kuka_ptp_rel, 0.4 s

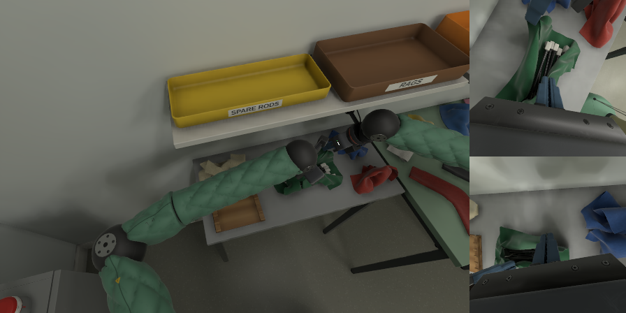R joints 83 53 -77 113 79 -74 45, 786 -191 83, 34 27 -90, 29 -94 -18, 2. L joints 83 30 -80 111 82 -71 9, 708 -98 70, 14 -44 -89, -95 -30 0, 2. Torso joints 452. Base. Camera 417 211 748, 52 -9 -85, -21 -98 -3

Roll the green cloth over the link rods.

R: PTP_REL {A1 -0.22, A2 -1.42, A3 -0.94, A4 -1.30, A5 -2.64, A6 -0.33, A7 -0.19}
R: GRIP(0.0)
L: GRIP(0.0)
